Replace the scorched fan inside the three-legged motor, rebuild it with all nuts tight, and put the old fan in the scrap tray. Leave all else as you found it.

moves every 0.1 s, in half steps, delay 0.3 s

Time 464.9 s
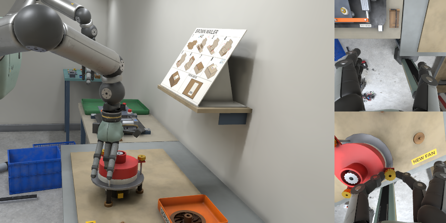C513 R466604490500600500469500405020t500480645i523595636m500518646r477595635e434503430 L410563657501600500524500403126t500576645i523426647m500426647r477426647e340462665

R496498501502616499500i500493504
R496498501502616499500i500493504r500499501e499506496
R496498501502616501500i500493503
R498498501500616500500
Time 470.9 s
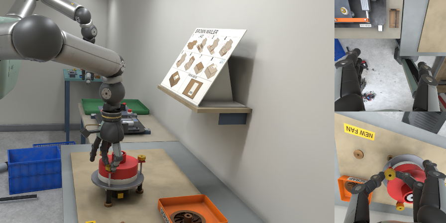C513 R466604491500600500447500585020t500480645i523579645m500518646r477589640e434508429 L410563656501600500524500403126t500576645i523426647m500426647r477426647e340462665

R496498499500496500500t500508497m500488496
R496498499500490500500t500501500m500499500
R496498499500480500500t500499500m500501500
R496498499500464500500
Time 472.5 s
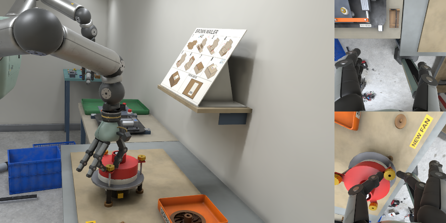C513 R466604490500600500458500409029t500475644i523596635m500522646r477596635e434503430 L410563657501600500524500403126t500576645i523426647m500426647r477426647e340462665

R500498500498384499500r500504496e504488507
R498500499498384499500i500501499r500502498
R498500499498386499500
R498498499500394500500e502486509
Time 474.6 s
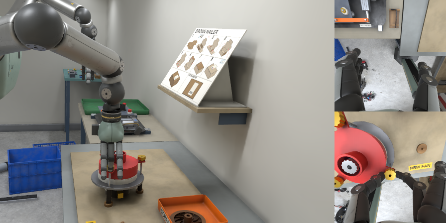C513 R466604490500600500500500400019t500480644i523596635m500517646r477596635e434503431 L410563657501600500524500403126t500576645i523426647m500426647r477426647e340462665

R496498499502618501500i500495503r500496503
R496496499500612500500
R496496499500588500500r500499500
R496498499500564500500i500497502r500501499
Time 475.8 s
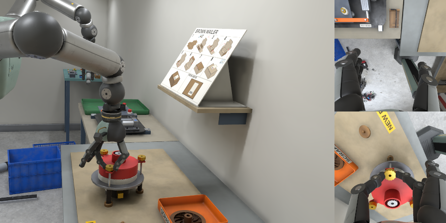C513 R466604491500600500404500530019t500480644i523584642m500517646r477584643e434506429 L410563657501600500524500403126t500576645i523426647m500426647r477426647e340462665

R496496499500548500500
R496496499500548500500
R498498501500548500500e502496501
R498498501500546500500
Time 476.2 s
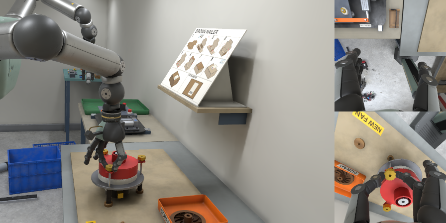C513 R466604491501600500421500562019t500480644i523578645m500517646r477584643e434508429 L410563656501600500524500403126t500576645i523426647m500426647r477426647e340462665

R498496501500528500500
hold
hold
Rt500519492m500474487r500503498
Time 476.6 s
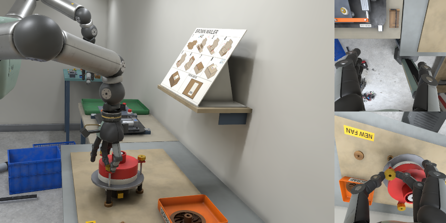C513 R466604491500600500446500584019t500480644i523578645m500517646r477584643e434507430 L410563656501600500524500403126t500576645i523426647m500426647r477426647e340462665

Rt500507498m500490497r500501499
R496496499501502498500t500499500m500500501r500501500
Rm500501500
R498498499500500500500r500502499
Rt500500499m500500499
Rt500498500i500504498m500503500r500503498
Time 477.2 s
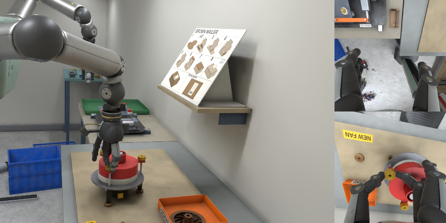C513 R466604491501600500448500585022t500478645i523578645m500519647r477583644e434508429 L410563656501600500524500403126t500576645i523426647m500426647r477426647e340462665

Rt500497500m500504500r500503498
Rt500497500i500504498m500503500
Rt500498500i500507496r500506496
Ri500513492m500501500
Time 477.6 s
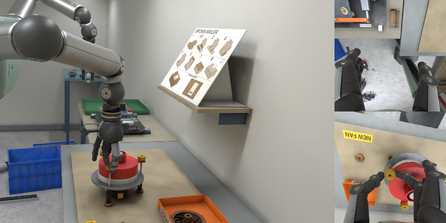C513 R466604491500600500447500585026t500477645i523580644m500521646r477585642e434508429 L410563657501600500524500403126t500576645i523426647m500426647r477426647e340462665

Ri500515490r500510493
Ri500513491
Ri500509494r500512490
Ri500506496r500509493
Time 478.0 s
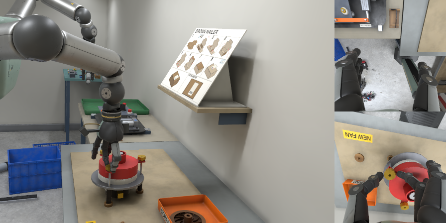C513 R466604491500600500447500585031t500475645i523590639m500523646r477588641e434508429 L410563657501600500524500403126t500576645i523426647m500426647r477426647e340462665

Rr500507494
Rr500507494
R498500499500498500500i500501499r500504496
R498500499500484500500i500501499r500504496
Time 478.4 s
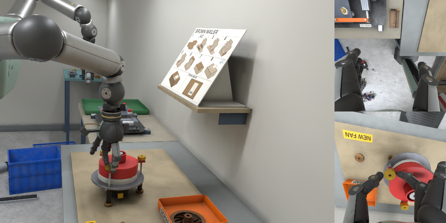C513 R466604491500600500447500585031t500475645i523601630m500523646r477598633e434508429 L410563657501600500524500403126t500576645i523426647m500426647r477426647e340462665

R496498499500468500500r500502498
R496498499500450500500
R496498499500436500500
R496498499500430500500
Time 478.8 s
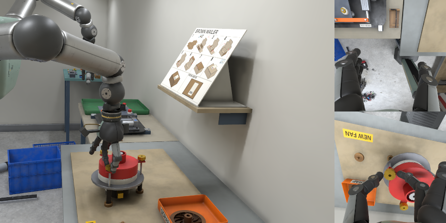C513 R466604491500600500440500580031t500475645i523602630m500523646r477602630e434508429 L410563657501600500524500403126t500576645i523426647m500426647r477426647e340462665

R499500498500440500500e502488507
R499500498500464500500
hold
R498498499500498500500
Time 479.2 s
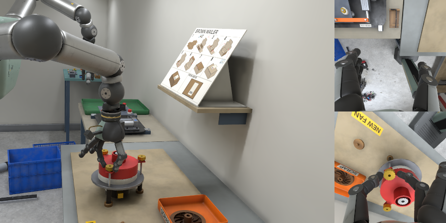C513 R466604491500600500411500545031t500475645i523602629m500523646r477603629e434506429 L410563656501600500524500403126t500576645i523426647m500426647r477426647e340462665

R498498499
Rt500502500m500499500
Rt500505500m500496500
Rm500492500
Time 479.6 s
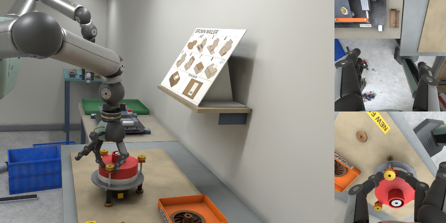C513 R466604491500600500406500535030t500475645i523602629m500523646r477603629e434506429 L410563657501600500524500403126t500576645i523426647m500426647r477426647e340462665

Rt500505500m500496500
Rt500499500m500496500
Rt500507498i500499501m500492497r500499501
Rt500518493i500495504m500475489r500494505
Rt500529486i500494505m500462477
Rt500531484i500494505m500459474r500494505
Ri500494505r500494505
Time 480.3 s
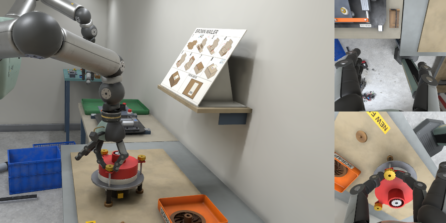C513 R466604491500600500406500535021t500478645i523601630m500517646r477601630e434506429 L410563657501600500524500403126t500576645i523426647m500426647r477426647e340462665

Ri500494505r500494505
Ri500493505r500493505
Ri500494504r500493504
R496498499498502499500
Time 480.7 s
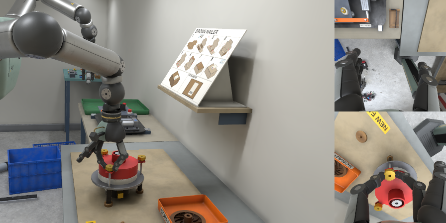C513 R466604491500600500406500535019t500480644i523594636m500517645r477594636e434506429 L410563656501600500524500403126t500576645i523426647m500426647r477426647e340462665

R496498499498514499500i500496502r500495503
R498496501500526500500i500496502r500493504
R498496499501528498500i500496502
R496498499501524498500i500496502
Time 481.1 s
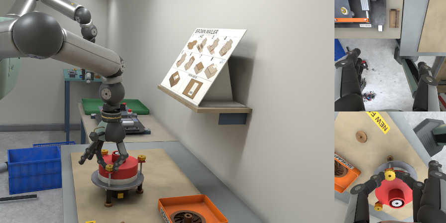C513 R466604491500600500407500537019t500480644i523588640m500517645r477587640e434506430 L410563656501600500524500403126t500576645i523426647m500426647r477426647e340462665

Ri500496502m500459474r500497501
R498496499500504500500
Ri500496502r500498501
hold
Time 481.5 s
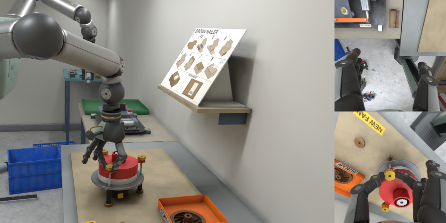C513 R466604491500600500416500554019t500480644i523583643m500516645r477581644e434507429 L410563656501600500524500403126t500576645i523426647m500426647r477426647e340462665

hold
hold
R496496499
hold
hold
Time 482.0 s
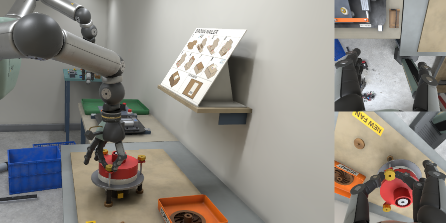C513 R466604491500600500416500554019t500480644i523579645m500516645r477578645e434507430 L410563656501600500524500403126t500576645i523426647m500426647r477426647e340462665

R496494499500510500500
R496496499500520500500
R496496499500522500500
R496496499500518500500
R498496499500510500500
hold
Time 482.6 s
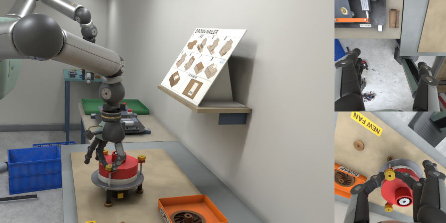C513 R466604491500600500421500561019t500480644i523579645m500516645r477578645e434507429 L410563656501600500524500403126t500576645i523426647m500426647r477426647e340462665

hold
R496496499501510498500
R496496499501520498500
R498496499500520500500
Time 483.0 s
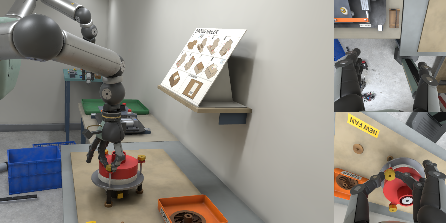C513 R466604491499600500425499566019t500480644i523579645m500517645r477578645e434507429 L410563656501600500524500403126t500576645i523426647m500426647r477426647e340462665

R498496499500516500500
R498496499500510500500
hold
hold
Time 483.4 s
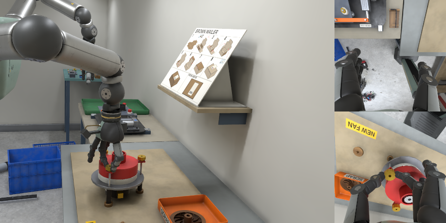C513 R466604491500600500433499574019t500480644i523579645m500517645r477578645e434508429 L410563656501600500524500403126t500576645i523426647m500426647r477426647e340462665

R496496499499510498500
R496496499499518498500
R498496499500518500500
R498496499500516500500
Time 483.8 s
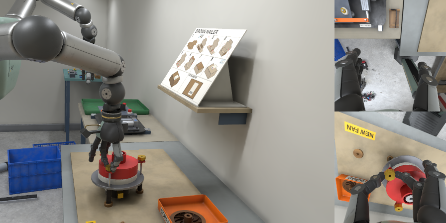C513 R466604491500600500436500577019t500480644i523579645m500517645r477578645e434508429 L410563656501600500524500403126t500576645i523426647m500426647r477426647e340462665

hold
hold
hold
Rt500516494m500477490
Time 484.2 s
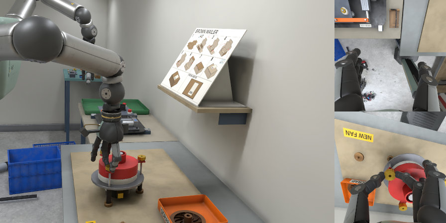C513 R466604491500600500446500584019t500480644i523579645m500517645r477578645e434508429 L410563656501600500524500403126t500576645i523426647m500426647r477426647e340462665

Rt500501500m500499500
Rt500499500m500501500
hold
Rt500499499
Rm500500499
Rt500497500m500502500
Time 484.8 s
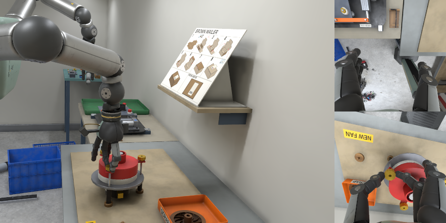C513 R466604491500600500446500584024t500478644i523579645m500519646r477578645e434508429 L410563656501600500524500403126t500576645i523426647m500426647r477426647e340462665

Rt500497500m500502500
Rt500498500
Ri500511494m500502500r500511494
Ri500514492m500503500r500516490
Rt500500501i500514492r500517489
Ri500512491r500513491
Rt500499501i500509493r500509493
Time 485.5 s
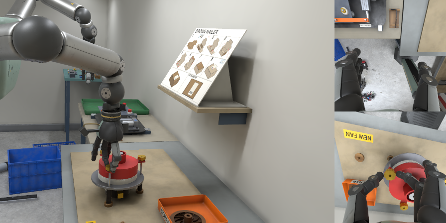C513 R466604491500600500446500584029t500475644i523584642m500522646r477584643e434508429 L410563657501600500524500403126t500576645i523426647m500426647r477426647e340462665

Ri500508494r500506495
hold
hold
Ri500501499m500500501
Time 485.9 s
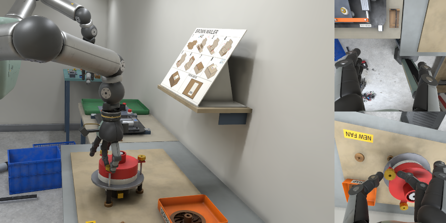C513 R466604491500600500446500584031t500475645i523599633m500524646r477600632e434508429 L410563657501600500524500403126t500576645i523426647m500426647r477426647e340462665

Ri500502498
R498500499
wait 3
R496498499502484501500
R496498499502466501500
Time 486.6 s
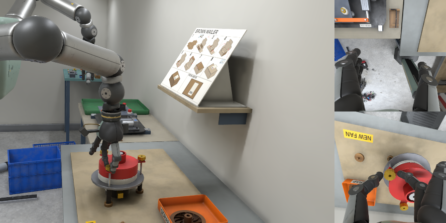C513 R466604491500600500446500584032t500474645i523601631m500524647r477602630e434508429 L410563657501600500524500403126t500576645i523426647m500426647r477426647e340462665

R498498499500450500500e503490505
R498498499500434500500
R498498499500426500500
R499498498500420500500
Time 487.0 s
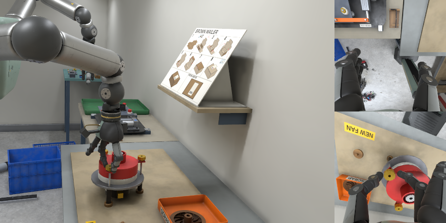C513 R466604491500600501428500569032t500474645i523601631m500524647r477602630e434507429 L410563656501600500524500403126t500576645i523426647m500426647r477426647e340462665

R499498498498418499500
R497498497498424499500e503490505
R498498499500452500500
hold
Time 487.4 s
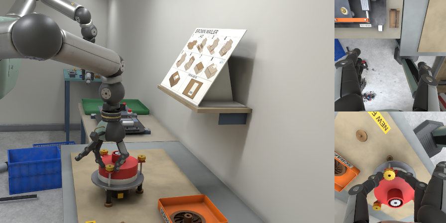C513 R466604490500600500402500518032t500474645i523601631m500524647r477602630e434507429 L410563657501600500524500403126t500576645i523426647m500426647r477426647e340462665

hold
hold
Rt500504500i500502498m500496500
Rt500506500m500494500
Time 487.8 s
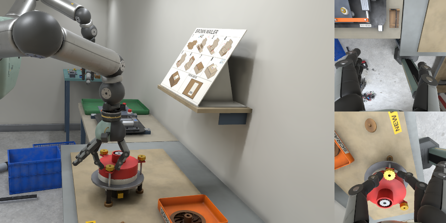C513 R466604490499600500400499497032t500474645i523601631m500524647r477602630e434506430 L410563657501600500524500403126t500576645i523426647m500426647r477426647e340462665

R496500499m500494500
Rt500501500m500494500
Rt500504498i500502498m500495498
Rt500516494i500500499m500479490r500497503
Rt500527488i500497502m500465480r500494505
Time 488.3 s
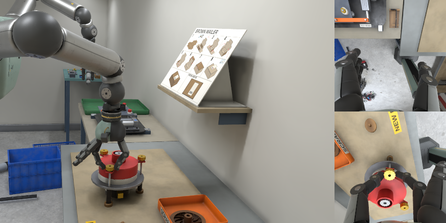C513 R466604490500600500400500497023t500477646i523600631m500518647r477602630e434506430 L410563657501600500524500403126t500576645i523426647m500426647r477426647e340462665

R498498499t500532484i500495504m500459474
Ri500495504r500494505
Ri500497502r500494505
Ri500498502r500493505
Ri500498501
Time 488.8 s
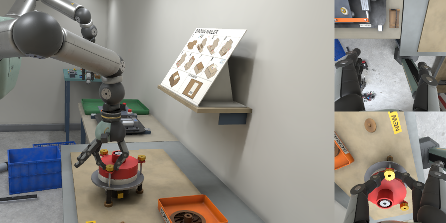C513 R466604490499600500400499497019t500479645i523593637m500516646r477597634e434506430 L410563657501600500524500403126t500576645i523426647m500426647r477426647e340462665

hold
R496496499500506500500i500499501r500496503
R496496499500520500500r500495503
R496498499501528498500r500497502
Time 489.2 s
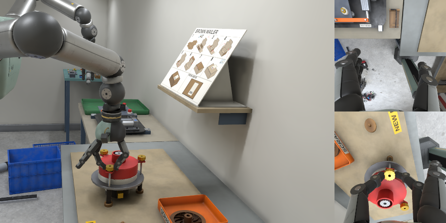C513 R466604490499600500400499497019t500479644i523589640m500516646r477590639e434506430 L410563656501600500524500403126t500576645i523426647m500426647r477426647e340462665

R496498499501528498500
R496496499500520500500
hold
hold
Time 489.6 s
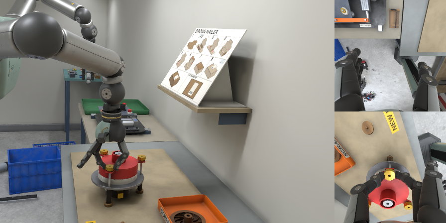C513 R466604491500600500401500512019t500479644i523587641m500516646r477586642e434506429 L410563657501600500524500403126t500576645i523426647m500426647r477426647e340462665

R496496499500508500500
R496496499500516500500
R496498499500518500500
R496498499501514498500
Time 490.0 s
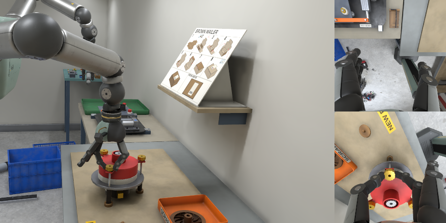C513 R466604491499600500402499518019t500479644i523588641m500516646r477586642e434506429 L410563657501600500524500403126t500576645i523426647m500426647r477426647e340462665

R496496499501508498500
R496496499500504500500
hold
hold
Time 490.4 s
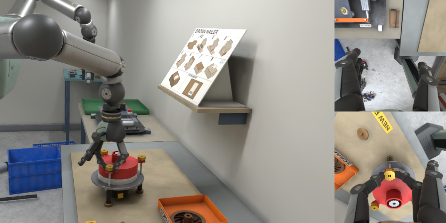C513 R466604491500600501404500529019t500479644i523588641m500516646r477586642e434507429 L410563657501600500524500403126t500576645i523426647m500426647r477426647e340462665

R496496499500508500500
R496496499500516500500
R496498499500518500500
R496498499500514500500
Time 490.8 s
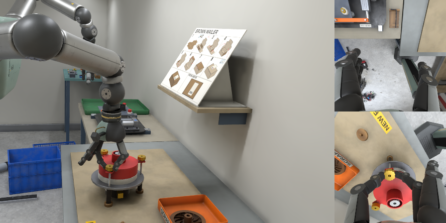C513 R466604491500600500405499530019t500479644i523588641m500516646r477586642e434507429 L410563656501600500524500403126t500576645i523426647m500426647r477426647e340462665

R496496499500508500500
hold
hold
Rt500516494i500501500m500477490
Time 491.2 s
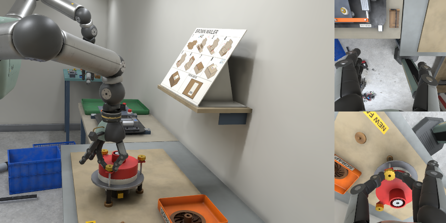C513 R466604491499600501409499541019t500479644i523588641m500516646r477586642e434507429 L410563656501600500524500403126t500576645i523426647m500426647r477426647e340462665

R496494499t500499500m500499500
Rm500501500e501494502
Ri500500501
R498494499t500500499i500498501m500500499
R498490499i500499500m500500499
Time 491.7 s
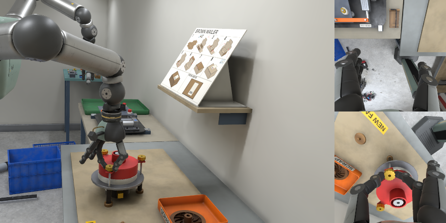C513 R466603491499600501409499541023t500477645i523588641m500517647r477586642e434507429 L410563656501600500524500403126t500576645i523426647m500426647r477426647e340462665

R498472499t500496500i500501499m500505500r500501499
R497456503500496500500t500494500i500506496m500509500r500508494e496466505
R490458522501466498500t500495501i500512492m500507501r500509493e505456520
R484468541501432498500t500498500i500518487r500511492e514462531
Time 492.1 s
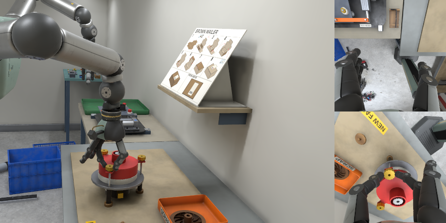C513 R466602491499600501409499541024t500476644i523583643m500518646r477586642e433506429 L410563656501600500524500403126t500576645i523426647m500426647r477426647e340462665

R481482555498410499500i500514489r500510492
R478488562498400499500i500508494
R478494564500396500500i500504497r500505496
R478498562500398500500i500504496e526480555
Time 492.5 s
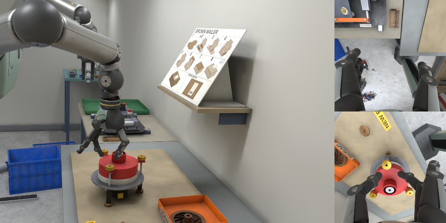C513 R463594498500600500400500498036t500472645i523597634m500526647r477598633e436498434 L410563656501600500524500403126t500576645i523426647m500426647r477426647e340462665

R476500562500396500500i500503497e526480561
R476502562500396500500i500504497e525484559
R481508555500410500500e522492554
R484514543500428500500i500503497
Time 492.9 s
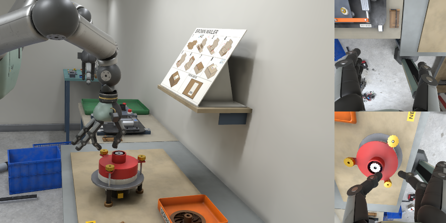C513 R459593511500600500424500435036t500472645i523599632m500526647r477603629e442493446 L410563657501600500524500403126t500576645i523426647m500426647r477426647e340462665

R490520528500452500500
R494522515502472501500e513522514
R495516503
hold
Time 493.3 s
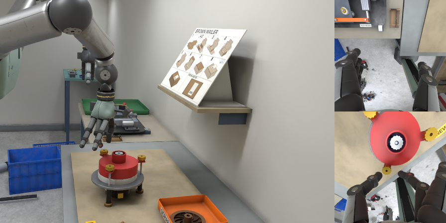C513 R455596522500600500477500403036t500472645i523602629m500526647r477603629e446493456 L410563657501600500524500403126t500576645i523426647m500426647r477426647e340462665

hold
hold
hold
R501508496t500501500m500498500
